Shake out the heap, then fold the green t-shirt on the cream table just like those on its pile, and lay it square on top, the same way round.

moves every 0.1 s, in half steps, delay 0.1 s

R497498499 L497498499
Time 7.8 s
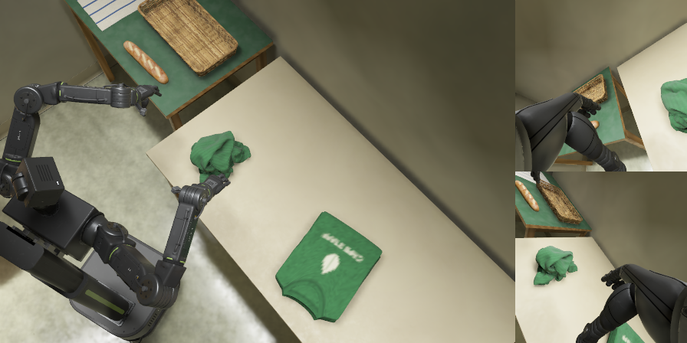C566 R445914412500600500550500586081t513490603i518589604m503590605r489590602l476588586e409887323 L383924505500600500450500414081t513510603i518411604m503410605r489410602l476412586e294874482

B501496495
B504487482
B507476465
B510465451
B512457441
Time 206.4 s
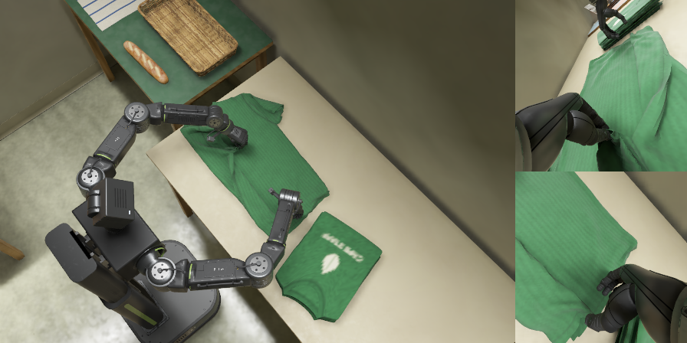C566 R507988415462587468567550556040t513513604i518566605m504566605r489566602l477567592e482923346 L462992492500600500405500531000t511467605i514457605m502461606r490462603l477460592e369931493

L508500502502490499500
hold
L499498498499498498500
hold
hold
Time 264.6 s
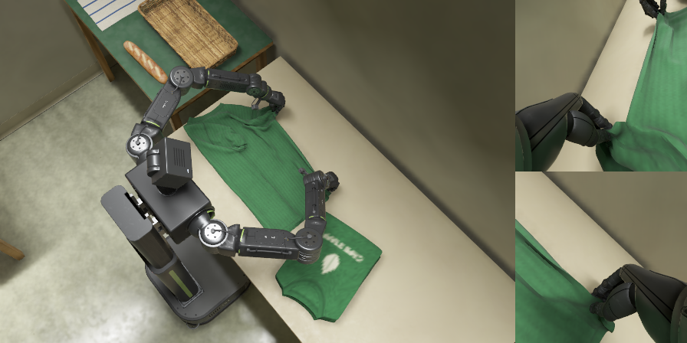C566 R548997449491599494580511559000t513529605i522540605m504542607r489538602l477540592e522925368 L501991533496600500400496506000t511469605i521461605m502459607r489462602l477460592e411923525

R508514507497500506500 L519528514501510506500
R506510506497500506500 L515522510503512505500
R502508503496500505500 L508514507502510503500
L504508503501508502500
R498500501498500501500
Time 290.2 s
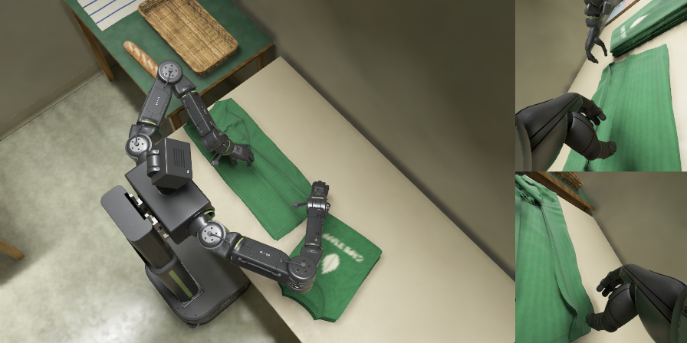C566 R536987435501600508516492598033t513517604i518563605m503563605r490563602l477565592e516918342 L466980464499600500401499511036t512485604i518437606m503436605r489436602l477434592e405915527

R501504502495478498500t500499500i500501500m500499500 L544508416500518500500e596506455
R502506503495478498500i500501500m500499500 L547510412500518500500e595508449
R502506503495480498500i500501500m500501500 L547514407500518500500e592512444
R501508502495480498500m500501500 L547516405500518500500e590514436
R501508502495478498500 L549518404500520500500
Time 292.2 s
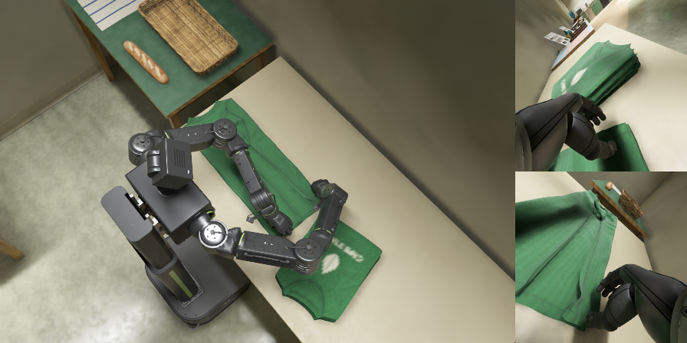C566 R539994437504600493454508589034t513516604i518563605m503563605r490563602l477565592e521923358 L500993401496600503421495562036t512485604i518437606m503436605r489436602l477434592e448942481

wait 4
L497500502
hold
hold
hold
R499504498503498501500t500498500i500502500m500502500r500502500l500502500 L497504499500502500500t500502500i500498500m500498500r500498500l500498500
R503512496505496502500 L499512498e496518493
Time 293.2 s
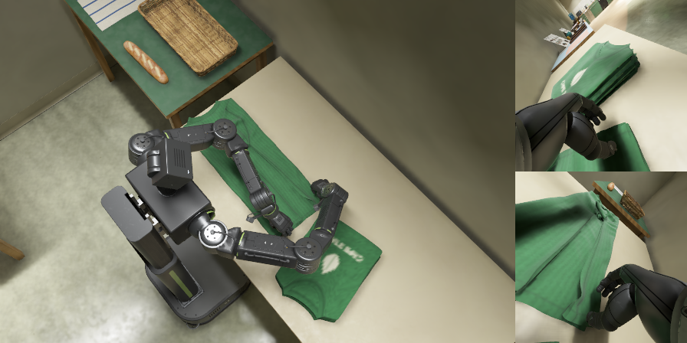C566 R539994436504600492454508588034t513516604i518563605m503563605r490563602l477565592e521923358 L500994401496600503421495562036t512485604i518437606m503436605r489436602l477434592e448943481

R506518494506496503500 L500518496500502500500e493530488
R508522493509496504500 L500524496500502500500e490536487
R509526492509496504500 L499526494500502500500e490534487
R509526491509496504500 L500526496500502500500e490534487
R509526491506496503500 L500526496e492532486
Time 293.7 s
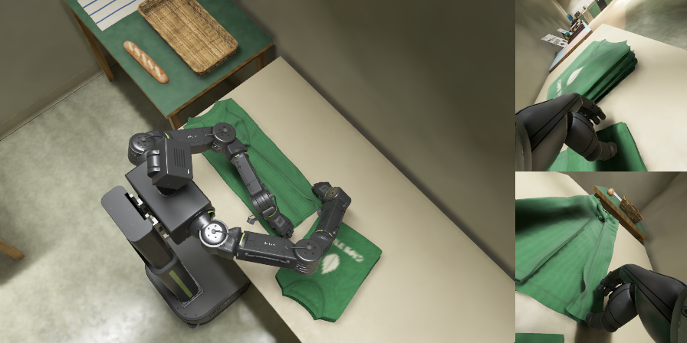C566 R541999435501600498451502587038t512515604i518565605m503565605r490565602l477567592e520927358 L500999400496600503423495563039t512487604i518435606m503435605r489434602l477432592e446950478

R507524492506496503500 L500526496500502500500e490530487
R508522493506494503500 L500524496e490528487
R506518494509496504500 L500518496502504499500e490526487
R503512496 L499512498
hold
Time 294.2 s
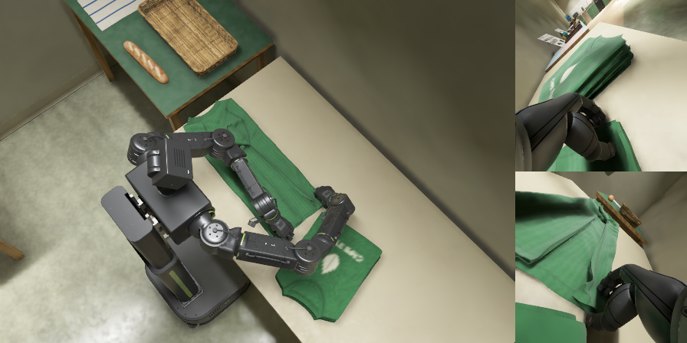C566 R543999434497600504448495585038t512515604i518565605m503565605r490565602l477567592e520931358 L501999399496600504424494565040t512487604i518435606m503435605r489434602l477432592e444955476

Li500499500
Ri500499500
hold
Rt500503500i500497500m500497500r500497500l500496500 Lt500497500i500503500m500503500r500503500l500503500
R498504501t500504500i500495500m500495500r500495500l500494500 L497502502t500495500i500505500m500505500r500505500l500505500
R497504504r500495500 L495502503m500505500r500505500l500505500e491514500
R496504505t500504500i500495500m500495500r500495500l500494500 L493502504t500495500i500505500m500505500r500505500l500505500e488520500
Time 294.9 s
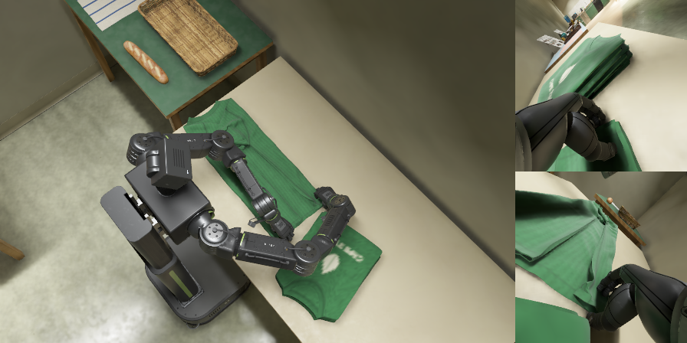C566 R543999434497600505448494585034t513517604i518563605m503562605r490561602l477562592e520932358 L501999399496600504424494565035t512486604i518438605m503438605r489437602l477436592e443956476

R496504505497498499500i500495500m500495500r500495500l500495500 L493502504i500505500m500505500r500505500l500505500e487522498
R495504503t500503500i500495500m500495500r500495500l500495500 Lt500496500i500505500m500505500r500505500l500505500
R495504503t500504500i500495500m500495500r500495500l500495500 L496502505t501496500i500505500m500505500r500505500l500505500
R495504503i500495500m500495500r500495500l500495500 L496504505t501496500i500505500m500505500r500505500l500505500
R495504503t500504500i500495500m500495500r500495500l500495500 L493504504t500495500i500505500m500505500r500506500l500505500
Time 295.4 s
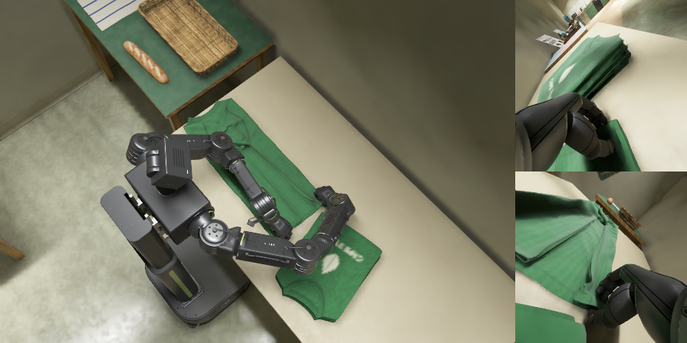C566 R543999435497600505447494585023t513521604i518558605m503556605r490554602l476555592e520931359 L500999400496600504424494565024t512482604i518445605m503445605r489445602l476443592e442959476

R495504503t500504500i500495500m500495500r500495500l501495500 L493502504t500495500i500506500m500505500r500506500l501505500
R495504503t500505500i500495500m500495500r500495500l501495500 L493504504t500495500i500506500m500505500r500506500l501505500
Rt500505500i500495500m500495500r500495500l500495500 L496504505t501495500i500506500m500506500r500506500l500505500
R497506502t500506500i500494500m500495500r500495500l500495500 L493504504t500494500i500506500m500506500r500506500l500505500
R496506505t500506500i500494500m500494500r500495500l500495500 L493504504t500494500i500507499m500507499r500506500l500505500
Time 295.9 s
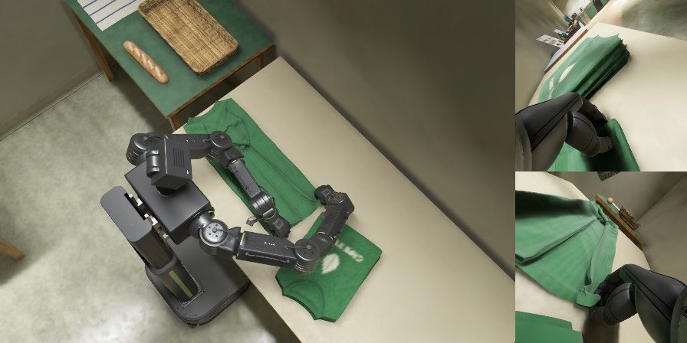C566 R542999436497600505447494585013t512525605i518552606m503550606r489546602l477547592e520931360 L499999401496600504424494565012t512477605i518453606m503452606r489454603l477451592e441959477

Rt500506500i500493500m500494500r500495500l500495500 L493504504t500493500i500507498m500507499r500506499l500505500
R497506502t500507499i500493499m500494499r500495500l500495500 Lt501492500i500507498m500507499r500506499l500505500
Rt500509499i500492499m500494499r500496500 Lt501496499i500502500m500503499l500505500
Rt500504499i500497499m500494499 Lt502488497i499505499m501504498
Rm500494500 Lt503480494i498510496m501507497
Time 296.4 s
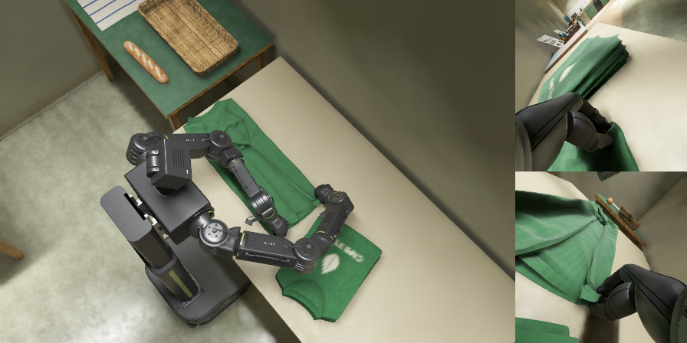C566 R542999437497600505447494585005t512528606i518547607m503544606r489539603l476540592e520931360 L498999401496600504424494565004t511474605i518459605m503457606r489461602l476459592e441959477

Rt500510498i499494498m500497499 Lt503476492i498511495m501508496
Rt501518495i499492497m501497498
Rt502525492i499490496m501495497 Li499512495
Rt502526490i499489495
Rm500493497
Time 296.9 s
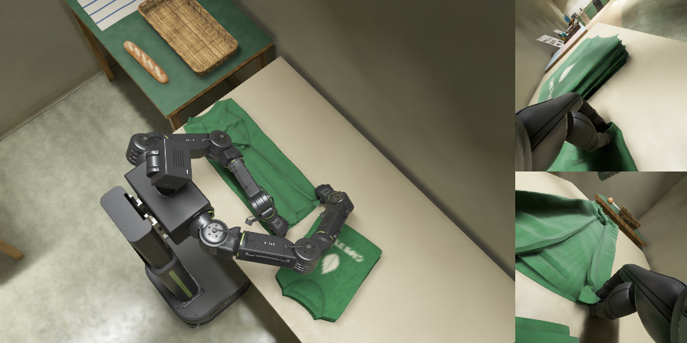C566 R542999437497600505447495585001t513528606i518541605m503543606r489538603l477540592e520931360 L498999401496600504424494565001t511472605i518459605m504459606r489461602l477460592e441959477

Rt502526490
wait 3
R497496502 L497494504497498499500
R495484503497502499500 L495484507
R492472507 L493470508496500497500
R489458509496504497500e503472496 L491460509498500497500
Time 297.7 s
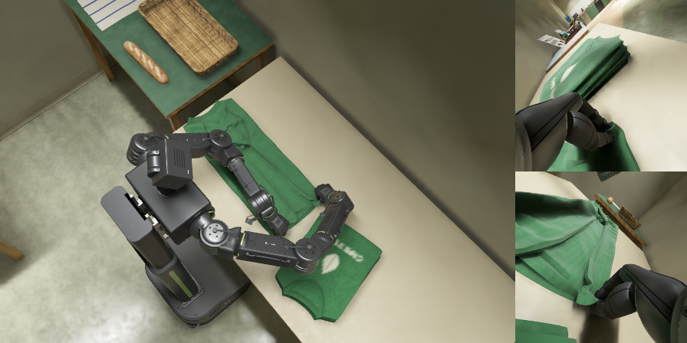C566 R541999437498600504448496585001t512528606i519540605m502543606r489538603l477540592e520930359 L498999402496600503424495565001t511472605i518459605m504459606r489461602l477460592e441959479

R488452507m502492496e503468496 L491452508498500497500
R488450507496502497500 L491452508498500497500
R488452507497502499500 L491452509
R491454508497502499500t502527490 L493454508498500497500e507470521
R491458508497502499500 L493458508498500497500e510464522
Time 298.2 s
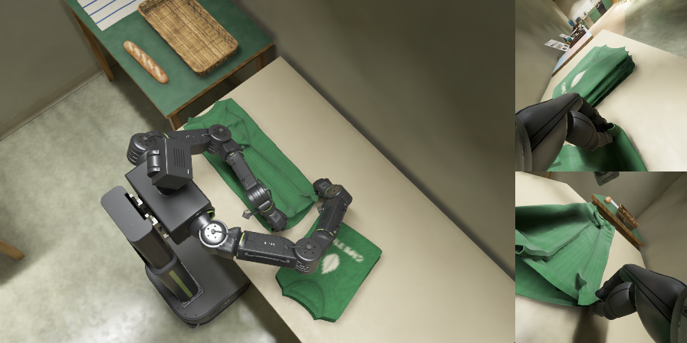C566 R539991439499600501450498586001t513528606i519540605m504543607r489538603l477540592e521924358 L497991404499600501424498565001t511472605i518459605m504459606r489461602l477460592e441955483

R492464507496502497500 L492466507e509464520
R493476504 L493478504e505478513
Le503490505
hold
hold
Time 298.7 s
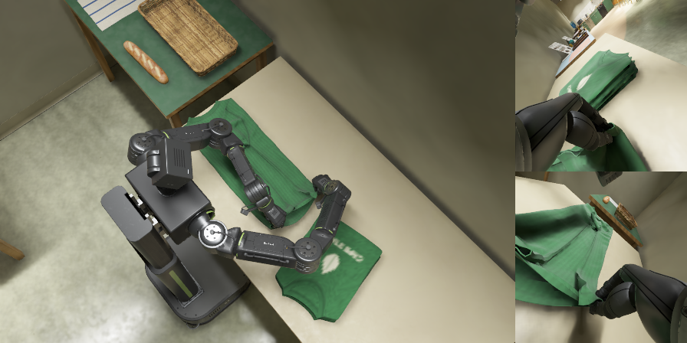C566 R539987439500600500450500587001t513528606i519540605m504544607r489538603l477540592e521921357 L496986405500600501424500565001t511472605i518459605m504459606r489461602l477460592e443950485

hold
hold
hold
hold
R495498503
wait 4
R495492503499500498500 L494492506496500497500
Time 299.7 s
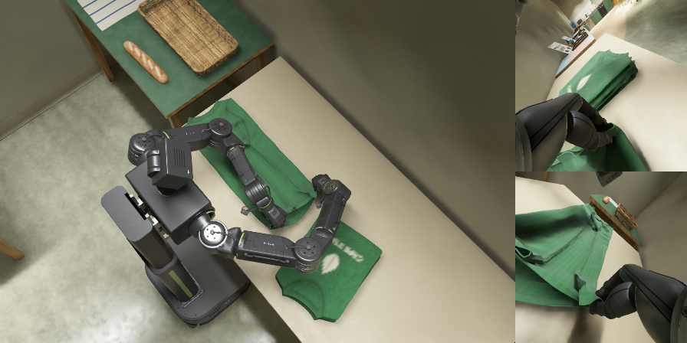C566 R538986440500600500450500587001t513528606i519540605m504544607r489538603l477540592e521921358 L496987405500600501424499565001t511472605i518459605m504459606r489461602l477460592e443950485

R491484508496500497500 L490484510495498496500
R484470516495500496500 L485470518495498496500e493480529
R477458524494500497500 L479458523497498495500e496458539
R474446531 L475448530497498495500e493454545
R471442534495500498500 L473444533495496496500
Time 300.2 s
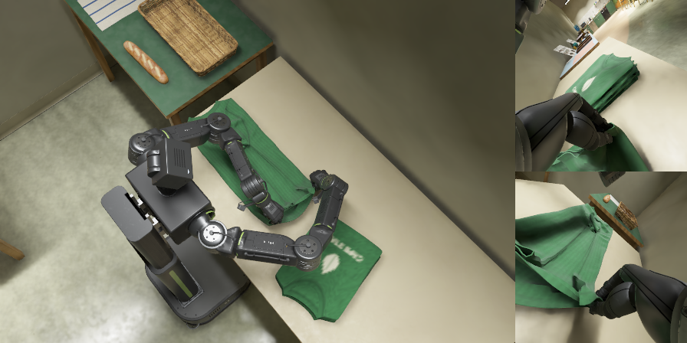C566 R535980443502600496450504587001t513528606i519540605m504543607r489538603l477540592e521917360 L493980409504600498423504564001t511472605i518459605m504459606r489461602l477460592e441945492

R469442535495500496500 L471444534495496496500
R468446534495500496500 L469446535495498496500
R470450533496500497500 L471452534
R470456533 L473456533499500498500
R470458533497500499500e501472534 L473458533499500498500
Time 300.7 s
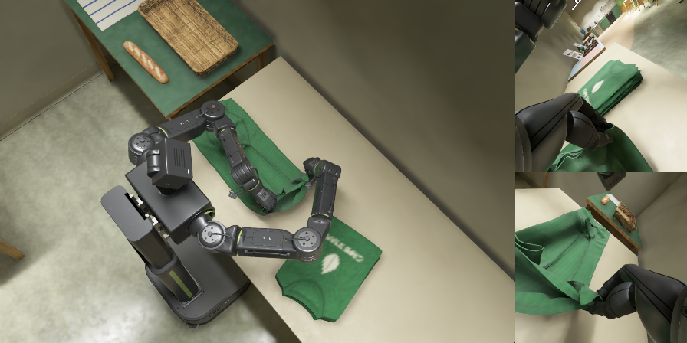C566 R529968451504600493451508587001t513528606i519540605m504543607r489538603l477540592e521912365 L488968416507600495422508562001t511472605i518459605m504459606r489461602l477460592e437940501

R470460533497500499500 L470462533499500498500e477468540
R468460534496500497500 L469462535499500498500e477452540
R469462535 L469464535499500498500e473454542
R468466536 L469466535496500497500e469466538
R468468536497500499500 L468468536e464480538
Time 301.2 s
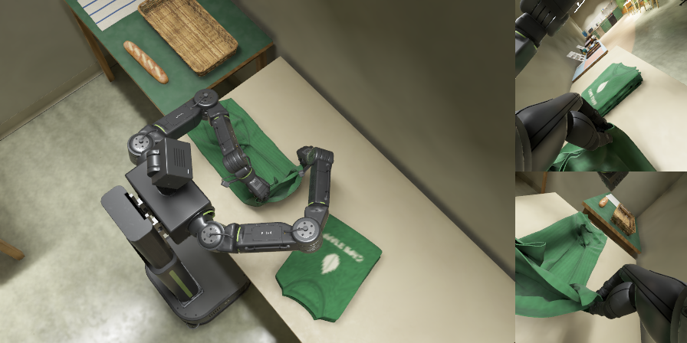C566 R523960458505599491451510586001t513528606i519540605m504543607r489538603l477540592e521906371 L482960424509599493422511562001t511472605i518459605m504459606r489461602l477460592e431932510

R465470540 L465470540499500498500
R461470545496500497500 L460470543499500498500
R457470549 L458470548499500498500
R453470551 L456472552499500498500
R453470551499500498500e487474555 L454472553499500498500
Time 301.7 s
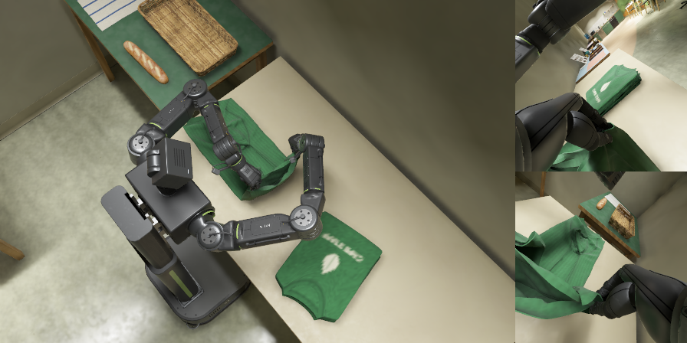C566 R515954469506599489451513586001t513528606i519540605m504543607r489538603l477540592e520901381 L474954434510599492422513561001t511472605i518459605m504459606r489461602l477460592e421929519

R453472551499500498500 L454474553499500498500
R457476547498500497500 L458476548497500499500
R462480542 L462480542497500499500
R472484532497500499500 L472486532499500498500
R480488522 L480490522499500498500
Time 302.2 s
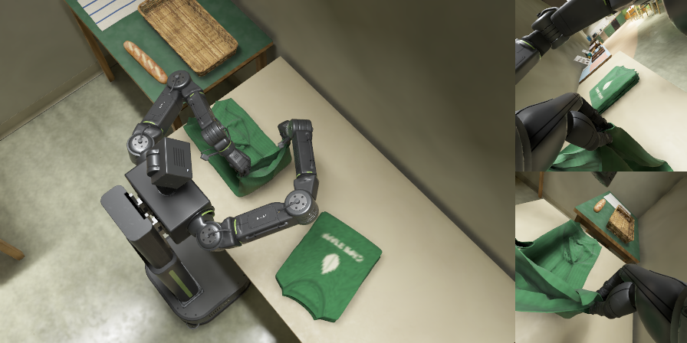C566 R507949479508599487451515586001t513528606i519541605m504543607r489538603l477540592e517897392 L465949444512599490422515561001t511472605i518459605m504459606r489461602l477460592e407928526

hold
L495496503
R497498499
hold
R497498499499500498500
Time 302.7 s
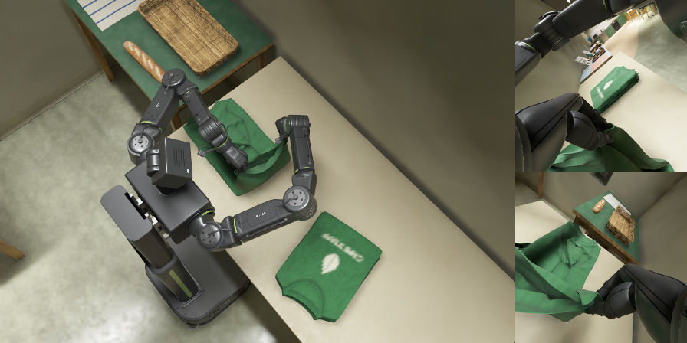C566 R506948480507599486451515586001t513528606i519541605m504543607r489538603l477540592e516897394 L464948446513599490422516561001t511472605i518459605m504459606r489461602l477460592e404927527

hold
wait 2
L499500498
R500500496 L501500497
L500500496
hold
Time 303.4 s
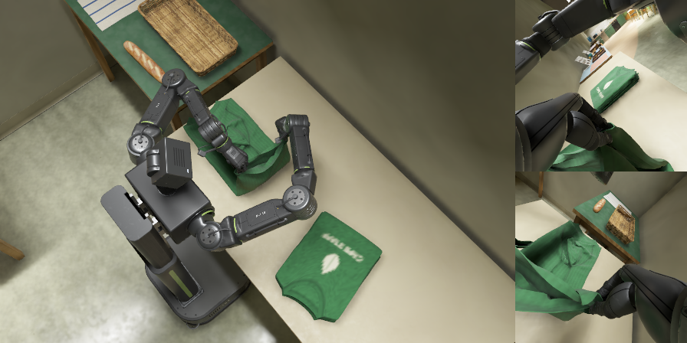C566 R506948480508599486451516586001t513528606i519541605m504543607r489538603l477540592e516896394 L464948446512599490423516561001t511472605i518459605m504459606r489461602l477460592e405928527

hold
R499498498
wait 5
R500498496 L499500498 B500500501
R502498495 L501500497500502500500 B500500503
R502498492500502500500 L502500495 B500500504
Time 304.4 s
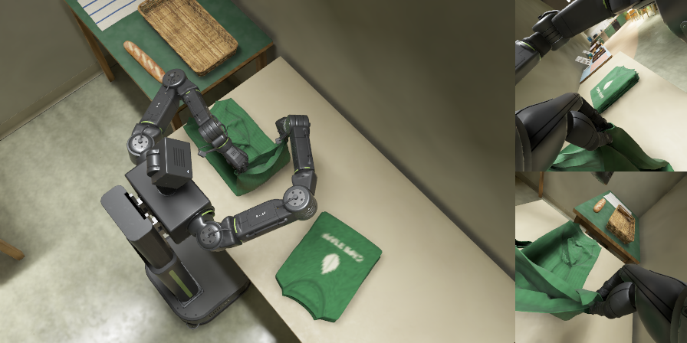C566 R506948480508599486451516586001t513528606i519541605m504543607r489538603l477540592e516896394 L464949446512599490422516561001t511472605i518459605m504459606r489461602l477460592e404928527

R504500491 L502498495500502500500 B500499505
R507500487500504500500 L502498492500504500500 B499499507
R508498486500504500500 L504498491 B499499508
R509498483500504500500 L503498489499504498500 B499499509
R511498482500504500500 L506500490499506498500 B500499510
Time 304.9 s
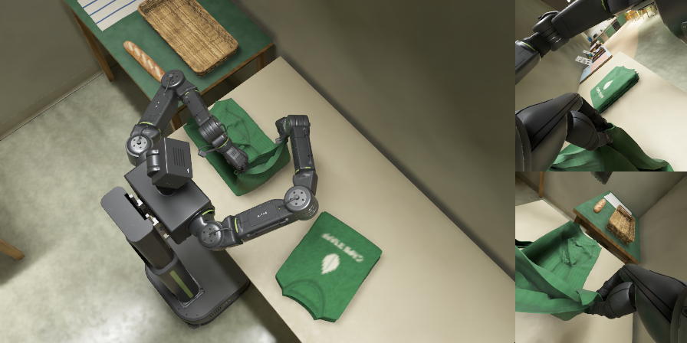C566 R506948480508599486451516586001t513528606i519541605m504543607r489538603l477540592e517896393 L464948445512599490422516561001t511472605i518459605m504459606r489461602l477460592e403928526

R513500482500506500500 L506500490500506500500 B500499512
R514498481500506500500 L508500489500506500500 B499499513
R517498477500508500500e503494477 L508498486502506499500 B499499514
R515498473500508500500 L507498484502508499500 B499499515
R519498473500508500500 L507498484500508500500 B499499516
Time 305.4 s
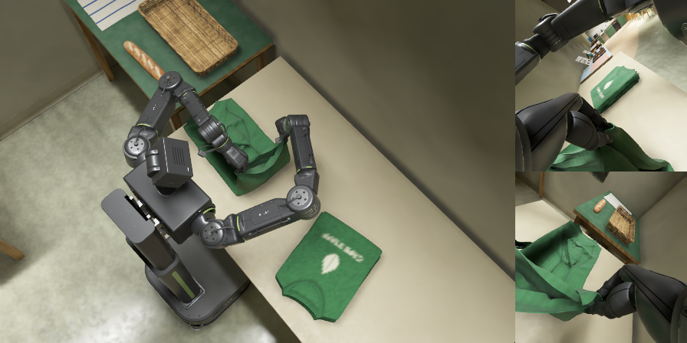C566 R506948480508599486451516586001t513528606i519541605m504543607r489538603l477540592e519896394 L464948446513599490422516561001t511472605i518459605m504459606r489461602l477460592e400928524

R521498472500508500500 L510500485500508500500 B499498517
R520498470499508498500 L512500484500508500500 B499498518
R522500469499508498500 L513500482500510500500 B499498519
R523498467500510500500 L513498482500510500500 B499499519
R524498466500510500500 L510498481499510498500 B499499520
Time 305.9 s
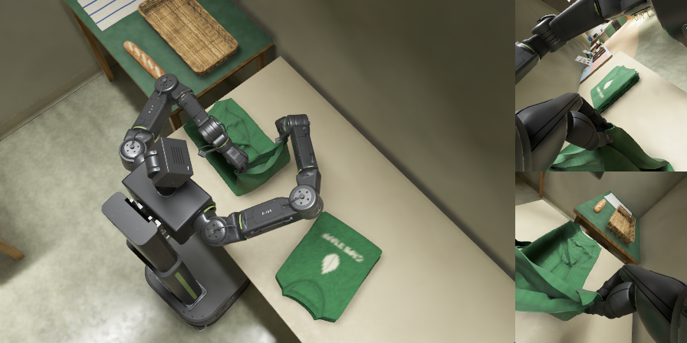C566 R506948480508599486451516585001t513528606i519541605m504543607r489538603l477540592e521896394 L464949446512599490422516561001t511472605i518459605m504459606r489461602l477460592e397928521

R524498466500510500500 L513498482499510498500 B499498521
R526498465500510500500e506498465 L512500480500510500500 B498498522
R527498462500512500500 L513500479500510500500 B498498523
R526498460500512500500 L513498479500512500500 B499498523
R527498462497512499500 L513498479499512498500 B499498523
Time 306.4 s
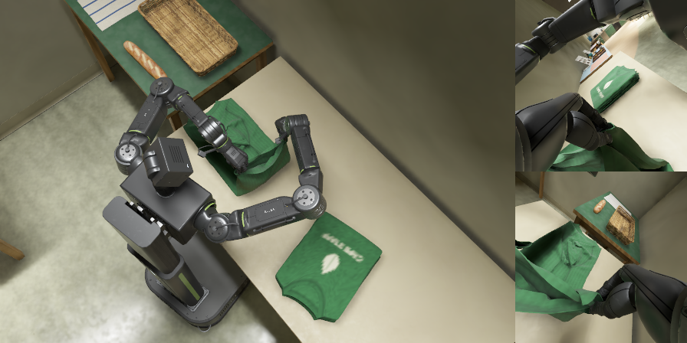C566 R505948480508599487451515586001t513528606i519541605m504543607r489538603l477540592e524896394 L464949446513599490422516561001t511472605i518459605m504459606r489461602l477460592e392928518

R530500463497512499500 L516498480500512500500 B498498524
R529500461500512500500 L513500479500512500500 B498497524
R528498459500512500500 L514498476502512499500 B499497524
R529498458500512500500 L514498476502512499500 B499498524
R530498460500512500500 L515498478500512500500 B499498525
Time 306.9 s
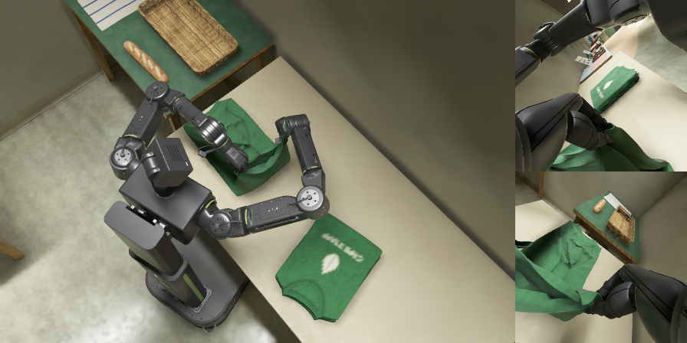C566 R506948480508599486451516586001t513528606i519541605m504543607r489538603l477540592e527898394 L464948445512599490422516561001t511472605i518459605m504459606r489461602l477460592e389929513

R529498461499512498500e505504456 L513500479499512498500 B498498525
R528498459499512498500e503502457 L513500479499512498500 B498498525
R528498459500512500500 L514498476499512498500 B499498524
R528498459498512501500 L512498477500512500500 B499498524
R529498461498512501500 L516498480500512500500 B498498524
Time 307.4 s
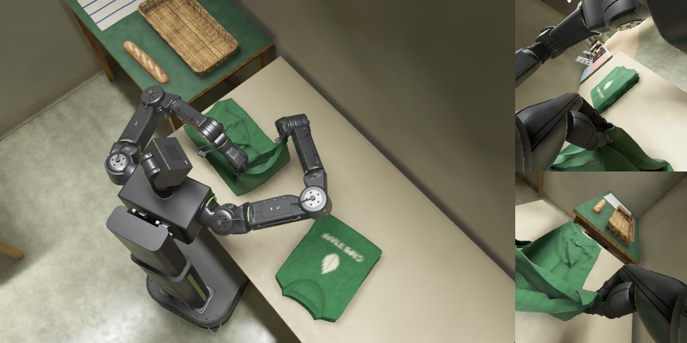C566 R506948480508599486451516586001t513528606i519541605m504543607r489538603l477540592e529900395 L464948446513599490422516561001t511472605i518459605m504459606r489461602l477460592e385929509

R529498461499512498500 L513500479500512500500 B498498524
R526498460499510498500 L512498477500510500500 B499498523
R527498462500510500500 L512500477500510500500 B499498523
R526500465500510500500 L513500482500510500500 B499498522
R524498466500510500500 L513500482499512498500 B499498521
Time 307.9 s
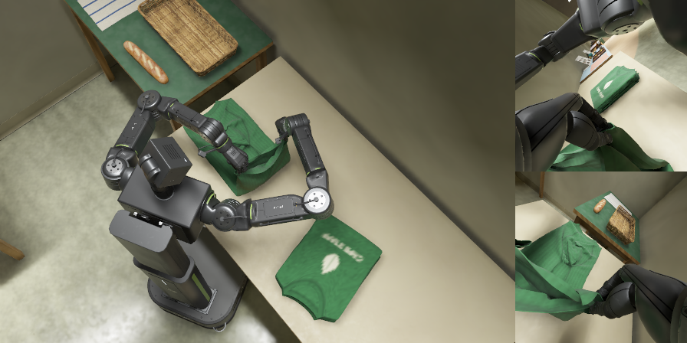C566 R506948480508599486451516585001t513528606i519541605m504543607r489538603l477540592e532904395 L464949446512599490422516561001t511472605i518459605m504459606r489461602l477460592e382929504

R523498464499510498500 L512498480501510497500 B499498521
R523498467499510498500 L512498480502510499500 B498498521
R521498468500510500500 L510498481500510500500 B498498519
R521498468500510500500 L511498482500510500500 B499498518
R522498469498510501500 L509498483500508500500e519494494 B499498518
